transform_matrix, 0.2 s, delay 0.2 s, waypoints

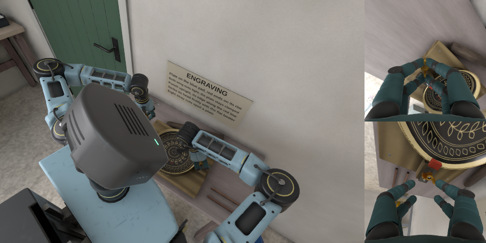R 408 -57 133, 30 -35 -89, 76 66 0, 37, tips 18 -27 131, 19 27 131, -19 26 131, -19 -26 131. L 384 291 132, 14 -2 -99, 79 -59 12, 0, tips 19 6 130, 19 -8 131, -19 -5 129, -19 4 129. Base. Camera 20 -158 855, 52 34 -79, 68 -72 13
right matrix: -0.581 0.755 0.304 0.408 0.672 0.655 -0.345 -0.057 -0.460 0.004 -0.888 0.133; gripper: 0.037; thumb: 0.018 -0.027 0.131; index: 0.019 0.027 0.131; middle: -0.019 0.026 0.131; ring: -0.019 -0.026 0.131
left matrix: 0.591 0.795 0.136 0.384 0.804 -0.595 -0.020 0.291 0.065 0.121 -0.990 0.132; gripper: 0.000; thumb: 0.019 0.006 0.130; index: 0.019 -0.008 0.131; middle: -0.019 -0.005 0.129; ring: -0.019 0.004 0.129
base: 0.000 0.000 0.000

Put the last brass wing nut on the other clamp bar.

right matrix: -0.587 0.755 0.294 0.409 0.675 0.656 -0.337 -0.057 -0.448 0.001 -0.894 0.133; ring: -0.019 -0.027 0.131
left matrix: 0.769 0.638 0.036 0.342 0.639 -0.768 -0.047 0.218 -0.002 0.060 -0.998 0.154; thumb: 0.019 -0.008 0.122; index: 0.019 0.017 0.116; middle: -0.019 0.014 0.118; ring: -0.019 -0.017 0.117
